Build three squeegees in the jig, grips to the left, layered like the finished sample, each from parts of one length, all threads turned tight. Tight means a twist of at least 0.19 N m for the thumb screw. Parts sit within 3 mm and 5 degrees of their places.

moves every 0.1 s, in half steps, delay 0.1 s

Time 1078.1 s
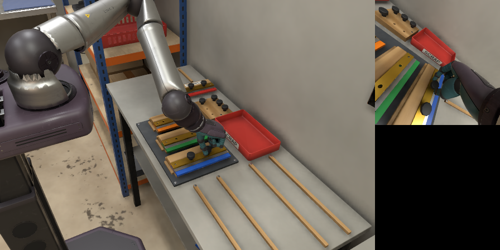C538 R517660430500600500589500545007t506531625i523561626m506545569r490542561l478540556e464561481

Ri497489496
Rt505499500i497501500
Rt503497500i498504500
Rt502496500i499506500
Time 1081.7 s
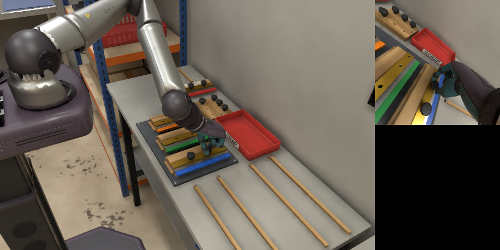C538 R517660430500600500589500545003t503534625i527559625m506545569r490542561l478540556e464561481

Rt512509497i493491496
Rt512510497
Rt511512497i495489496
Rt510513496
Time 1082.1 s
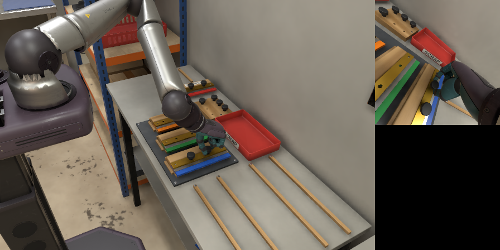C538 R517660430500600500589500545009t509530625i520562625m506545569r490542561l478540556e464561481

Rt505499500i497502500
Rt503497500i499505500
Rt502496500i500506500
Rt498497500i503504500
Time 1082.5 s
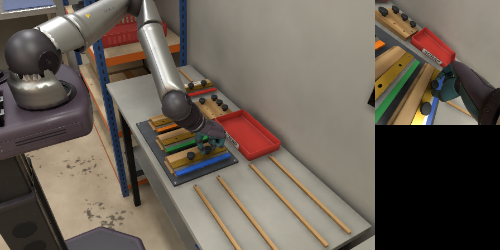C538 R517660430500600500589500545013t514527625i515565625m506545569r490542561l478540556e464561481

Rt491500500i509500500
Rt485505500i513495500
Rt486508500i513493500
Rt493509500i507492500
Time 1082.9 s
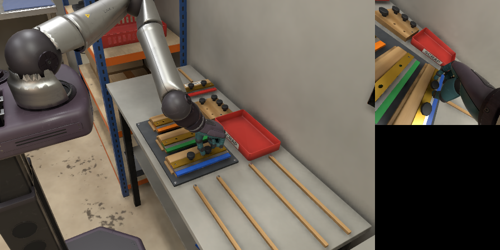C538 R517660430500600500589500545016t506525625i524567625m506545569r490542561l478540556e464561481

Rt502511499i499490498
Rt509513499i493487497
Rt510512498i493488496
Rt511506499i495491497
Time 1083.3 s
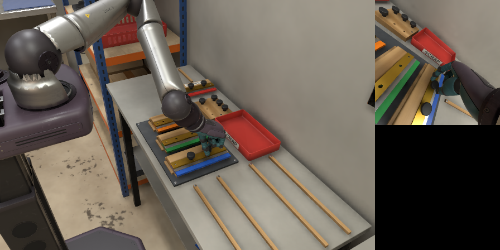C538 R517660430500600500589500545001t501536625i529558625m506545569r490542561l478540556e464561481

Ri495492497
Rt512506499i494492497
Rt512507498i493492496
Rt512508497i493491496
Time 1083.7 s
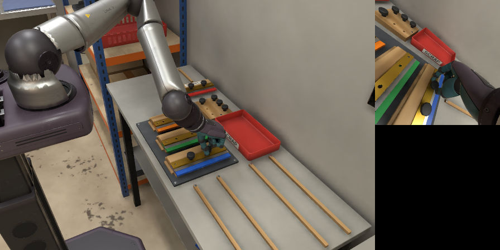C538 R517660430500600500589500545004t503533625i526559626m506545569r490542561l478540556e464561481

Rt512510497i494490496
Rt511511496i495490496
Rt511513496i497489496
hold
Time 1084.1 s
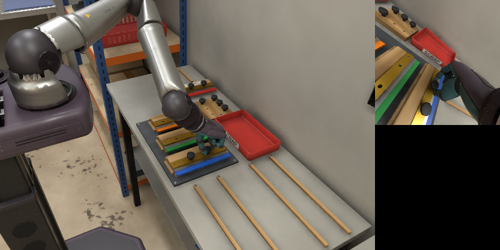C538 R517660430500600500589500545010t510529625i518562626m506545569r490542561l478540556e464561481

Rt503498500i499503500
Rt501495500i499506500
Rt499496500i501505500
Rt494498500i506502500
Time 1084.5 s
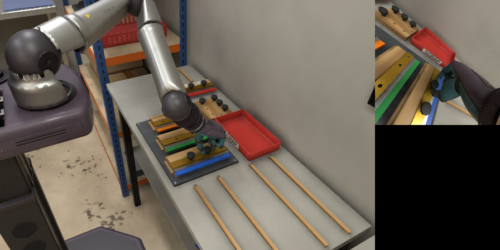C538 R517661430500600500589500545014t514526625i516565625m506545569r490542561l478540556e464561481

R499500498t488503500i512498500
Rt485507500i514494500
Rt490509500i510493500
Rt498510499i502491499
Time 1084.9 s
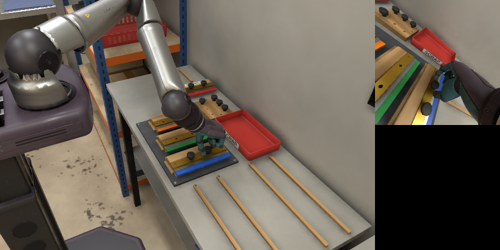C538 R517661430500600500589500545014t503527625i527565625m506545569r490542561l478540556e464561481

Rt507512499i495488498
Rt511512498i493487496
Rt511507500i494491497
hold
